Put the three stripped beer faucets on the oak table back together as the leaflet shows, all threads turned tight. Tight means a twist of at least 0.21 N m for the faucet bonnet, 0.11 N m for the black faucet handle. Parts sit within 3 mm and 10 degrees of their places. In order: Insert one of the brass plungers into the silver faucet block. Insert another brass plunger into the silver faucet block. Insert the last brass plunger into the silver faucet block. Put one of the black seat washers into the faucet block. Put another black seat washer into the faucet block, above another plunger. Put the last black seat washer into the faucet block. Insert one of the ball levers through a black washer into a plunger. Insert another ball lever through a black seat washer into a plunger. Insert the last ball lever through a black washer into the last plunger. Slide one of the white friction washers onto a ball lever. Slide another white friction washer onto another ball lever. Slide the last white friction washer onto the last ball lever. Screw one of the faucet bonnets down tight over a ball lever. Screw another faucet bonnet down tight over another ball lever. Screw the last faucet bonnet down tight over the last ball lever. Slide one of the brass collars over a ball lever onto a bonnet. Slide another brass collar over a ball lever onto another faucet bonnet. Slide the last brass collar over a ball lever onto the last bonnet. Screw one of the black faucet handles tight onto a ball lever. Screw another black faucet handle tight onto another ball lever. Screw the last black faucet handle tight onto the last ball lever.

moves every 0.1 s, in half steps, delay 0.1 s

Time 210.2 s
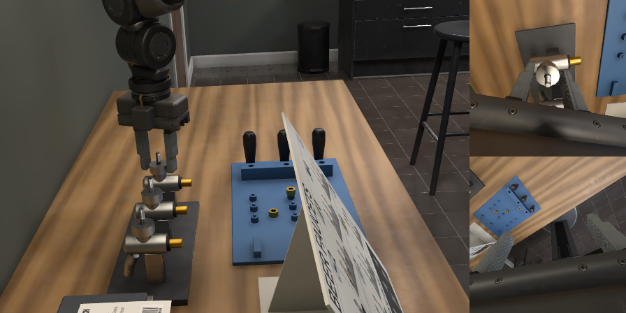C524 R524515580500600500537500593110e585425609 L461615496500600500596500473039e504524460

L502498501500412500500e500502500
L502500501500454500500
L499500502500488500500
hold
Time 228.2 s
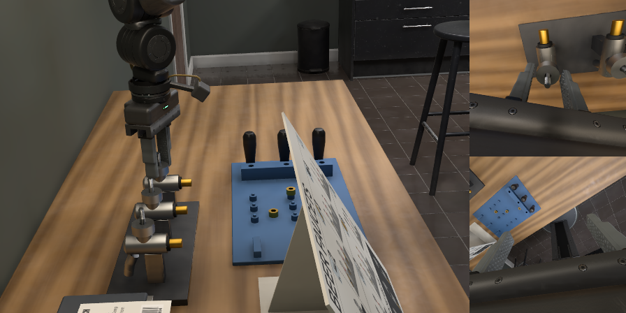C524 R524515580500600500537500593110e585425609 L461615496500600500485500401039e502519461

L502500501500384500500
L500500500500384500500e503510499
L500500500500386500500
L499498502500386500500
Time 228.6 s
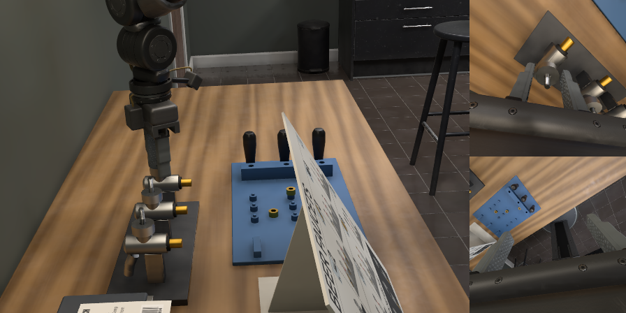C524 R524515579500600500537500593110e585425609 L461616496500600500553500415039e503521460

L502500501500384500500
L500500500500384500500
L500500500501384498500e501508503
L500500500501386498500
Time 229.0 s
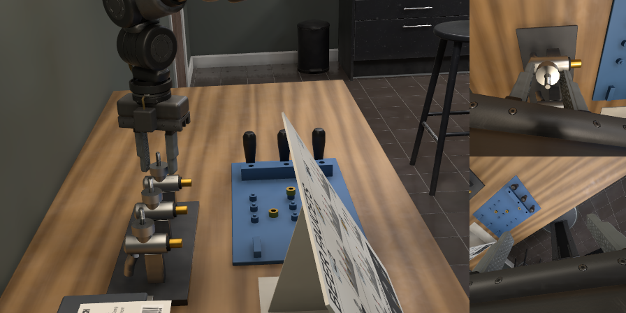C524 R524515580500600500537500593110e585425609 L461615496500600500598500480039e504525460

L502500501500384500500e497496501
L502500501500384500500
L500498500500384500500e500500500
L501500498500384500500e500500500
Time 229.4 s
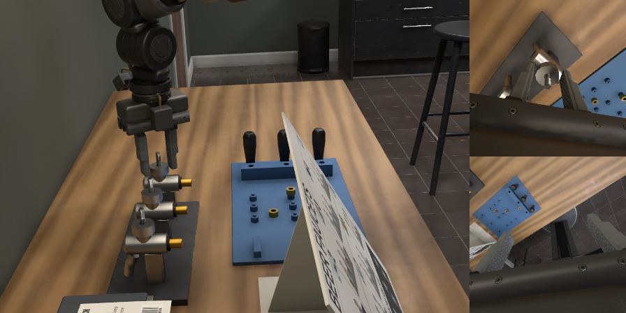C524 R524515580500600500537500593110e585425609 L461615496500600500582500558039e504525460

L500500500500384500500e500498500
L502500501500384500500e497500503
L502500501500384500500
L499498502500386500500
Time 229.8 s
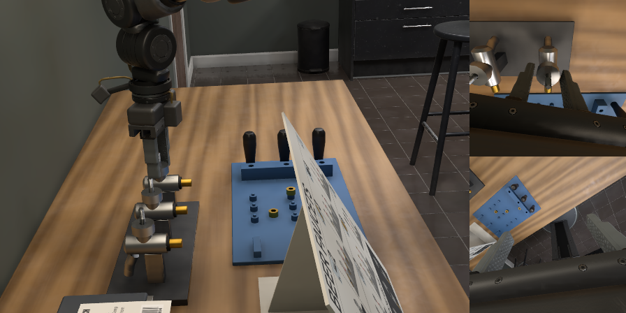C524 R524515580500600500537500593110e585425609 L461616496500600500514500599039e504525460

L500500500500392500500
L500500500500430500500
L500500500500470500500
L500498500
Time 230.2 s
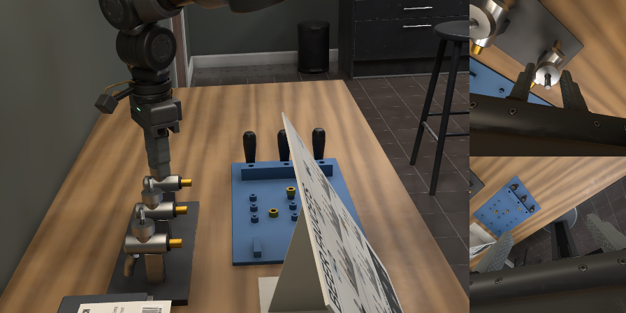C524 R524515580500600500537500593110e584425609 L461616496500600500455500589039e504528460

L502498501500500500461
hold
L500500500
hold
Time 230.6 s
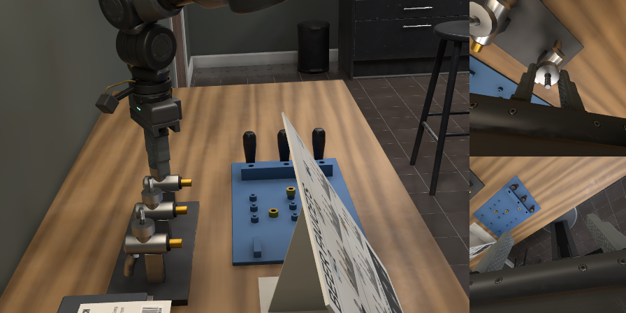C524 R524515580500600500537500593110e584425609 L461615496500600500454500589032e504528460

L500500500500508500500
L500500500500542500500
L500500500500580500500
L500500500500600500500e494480500
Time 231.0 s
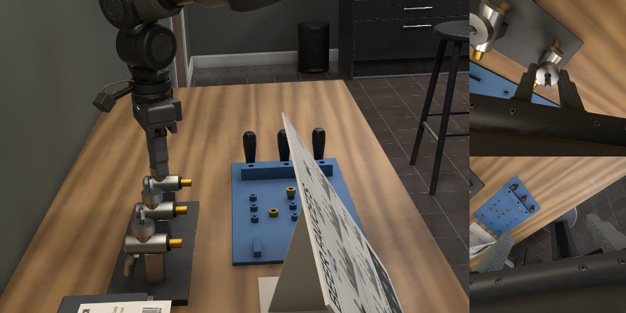C524 R524515580500600500537500593110e584425609 L461615496500600500471500596032e504528460

L500500500500604500500
L500500500500606500500
L500500500500606500500
L500500500500606500500
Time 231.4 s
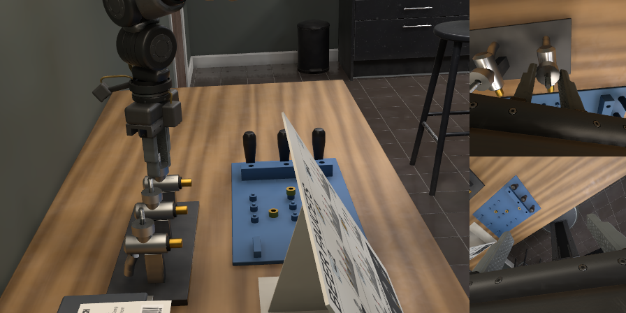C524 R524515580500600500537500593110e585426609 L461615496500600500551500586032e503524460

L499500502500606500500
L499500502500608500500e494478506
L499500502500608500500
L500500500500608500500
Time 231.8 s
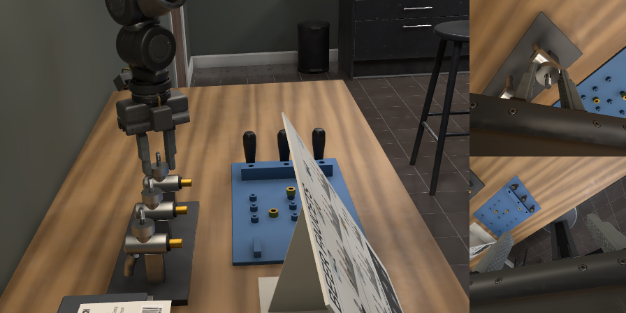C524 R524515579500600500537500593110e585425609 L461616496500600500593500538033e503521460

L500498500500606500500
L500498500500606500500
L500498500500600500500
L500498500500566500500
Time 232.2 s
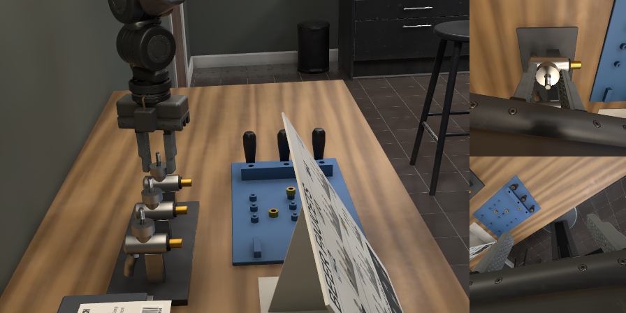C524 R524515580500600500537500593110e584425609 L461615496500600500594500466033e502518461

L500498500499528502500
hold
hold
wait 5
L500498500500500500510
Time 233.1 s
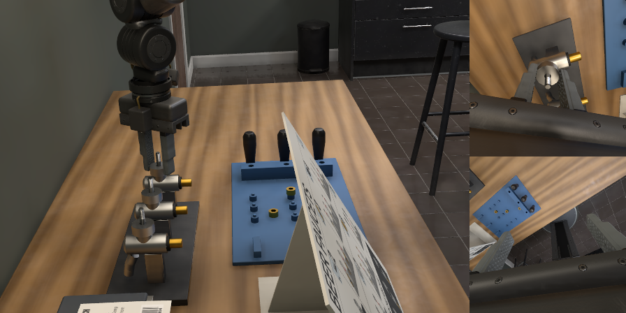C524 R524515580500600500537500593110e584425609 L461615496500600500585500448032e501516462

hold
hold
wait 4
L500486500
L502468501
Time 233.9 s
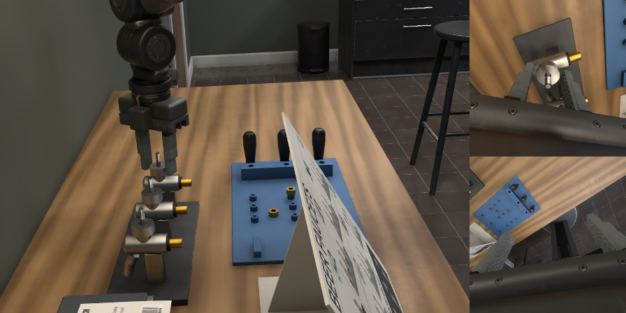C524 R524515580500600500537500593110e584425609 L461615496500600500585500448042e501516462

L506446502e501464484
L515434500500500500490e503456476
L532436497e506458466
L554452496
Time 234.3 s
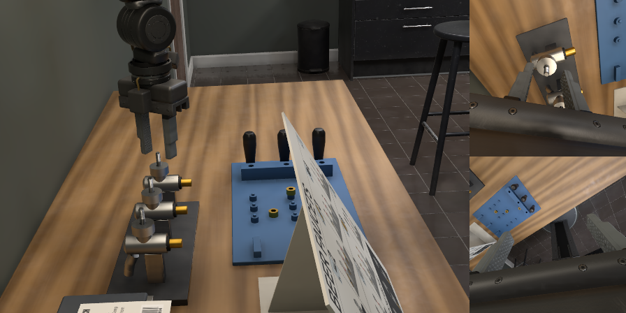C524 R524516580500600500537500593110e585426609 L462606496500600500585500448036e502510458

L573474493
L586492493501498498500
L595512492
L600530494501498498500
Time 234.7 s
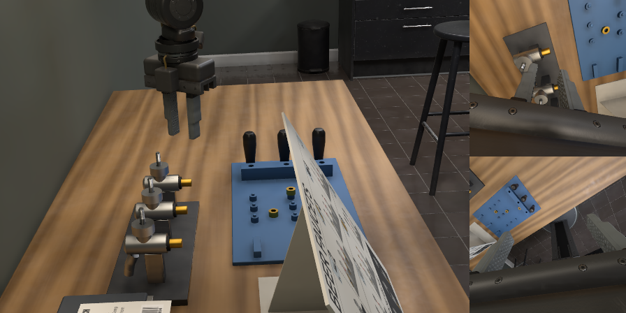C524 R524515580500600500537500593110e585425609 L475599495499600500586500448032e505506448

L600548495
L594560496500498500500
L583572494e511542491
L573578495501498498500e509544497
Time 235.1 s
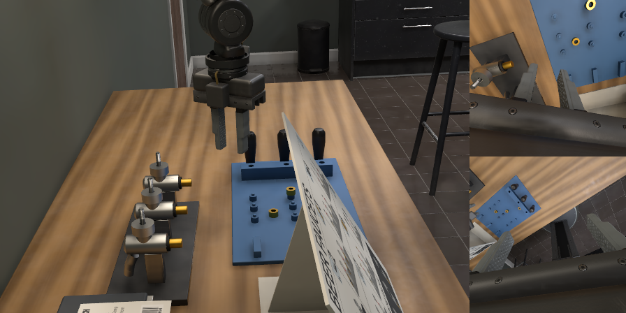C524 R524515580500600500537500593110e585425609 L495608494499600500586500449032e509512442

L558578497501498498500e506542502
L543570497e507544504
L530558497e507540504
L519544500e505528504
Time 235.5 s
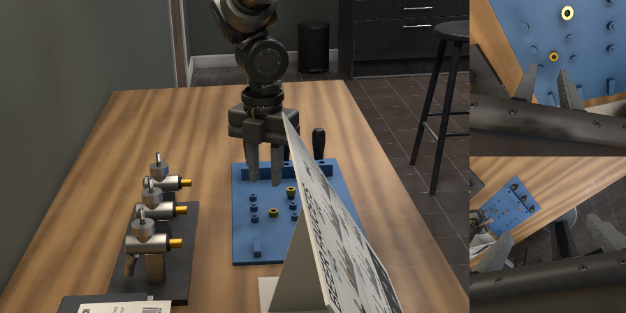C524 R524516580500600500537500593110e584425609 L507623493500600500587500450032e511521442

L508528500
L502516501
L500506500
hold
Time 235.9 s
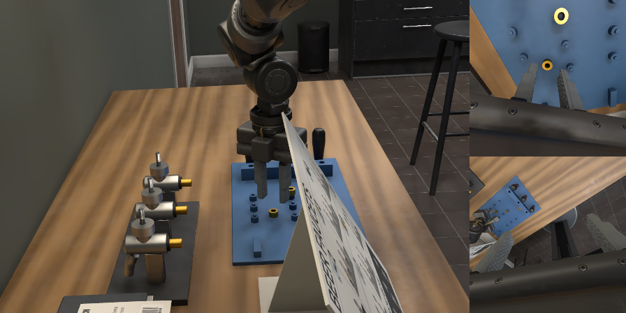C524 R524515580500600500537500593110e584425609 L509630493500600500587500450032e511526443

hold
L500508500
L500516500
L500524500
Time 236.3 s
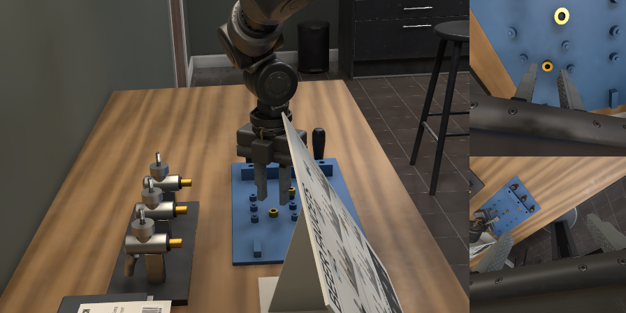C524 R524515580500600500537500593110e584425609 L509631493500600500587500450032e512526443

L500528500
L500524500
L502518501
hold
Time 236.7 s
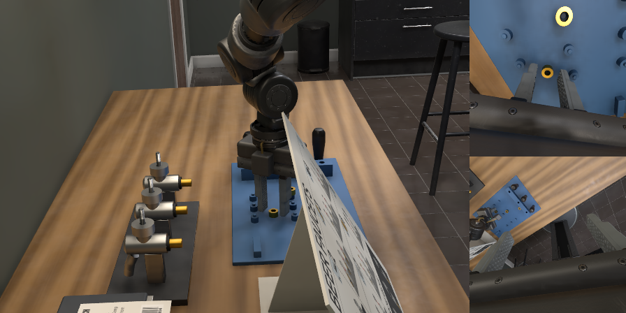C524 R524515580500600500537500593110e584425609 L509636493500600500587500450032e512529444

hold
L500500500
L500500500500498500480
hold
L500500500500500500500
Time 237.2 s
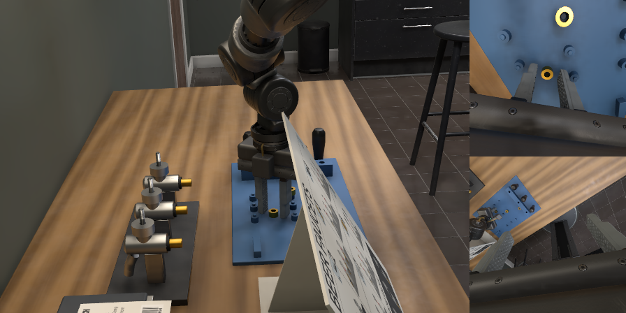C524 R524515580500600500537500593110e584425609 L510637493500600500587500451028e512530444

hold
hold
L500500500500500500494
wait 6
L500488500
L497470497
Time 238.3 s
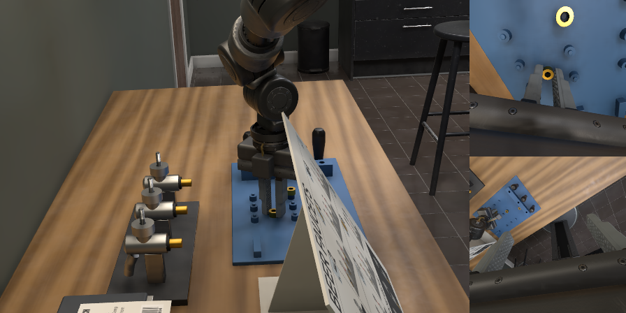C524 R524515580500600500537500593110e584425609 L510637493500600500587500451016e512530444

L484448485
L469432472
L452426454500498500500
L441428442
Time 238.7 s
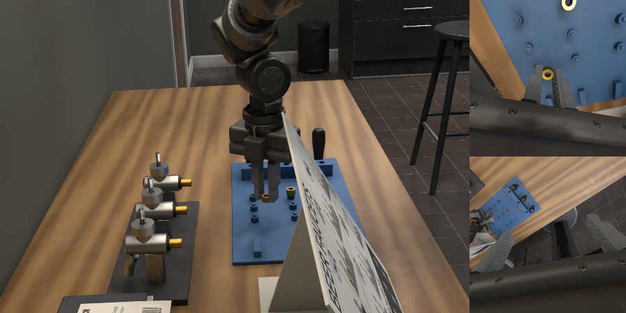C524 R524515580500600500537500593110e584425609 L505626489500600500587500451016e513524440

L433434433e520448456
L429438432e517452465
L425442431500498500500e515458473
L424446428
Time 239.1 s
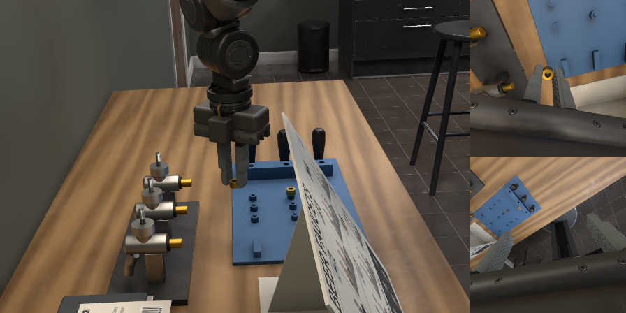C524 R524515579500600500537500593110e585426609 L491613475500600500587500452016e517513431

L422450428
L421456425497498501500
L423464426
L426474429
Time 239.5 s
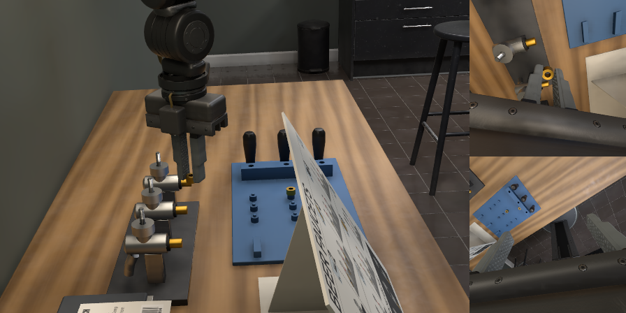C524 R524515579500600500537500593110e584425609 L474602459500600500588500453016e519507428

L435484440500498500500
L446492450
L459500462
L472504475
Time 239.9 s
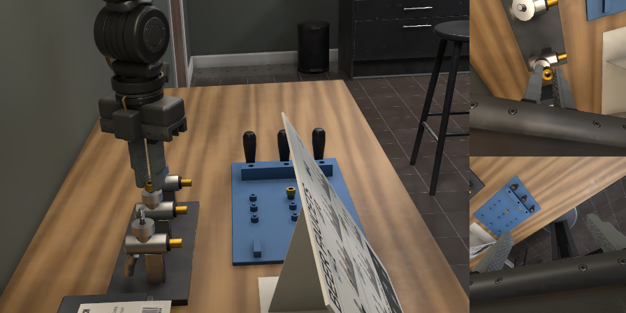C524 R524515579500600500537500593110e585425609 L463600448501600501589500454016e516507430

L485506487
L495506494
hold
hold
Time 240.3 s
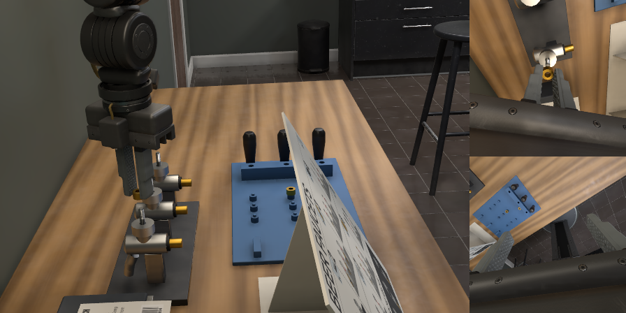C524 R524515580500600500537500593110e584425609 L460602446500600500589500454016e514508433

hold
hold
L499508502
L499518502
L501524503
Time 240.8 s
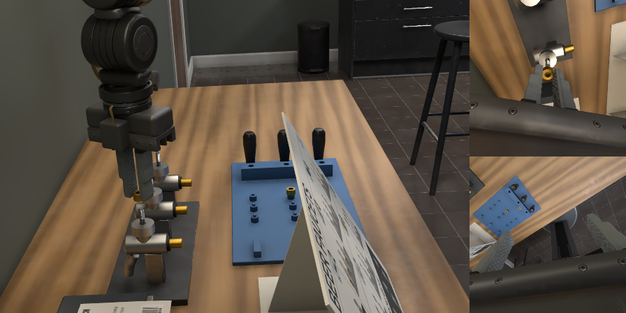C524 R524515580500600500537500593110e584425609 L460603446500600500589500454016e514509434

L502526501
L500528500
L500532500
L500528500499500502500
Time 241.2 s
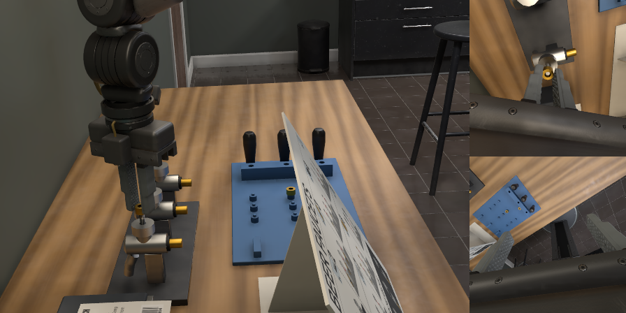C524 R524515579500600500537500593110e584425609 L460608446500600500589500454016e514511434

L500520500
hold
hold
hold
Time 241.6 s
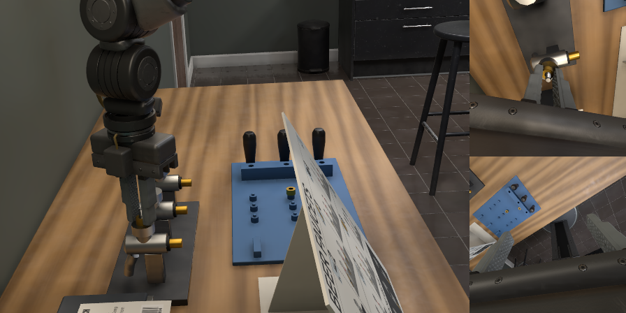C524 R524515579500600500537500593110e584425609 L460612446500600500589500454016e513513435

hold
L502500501500500500510
hold
hold
hold
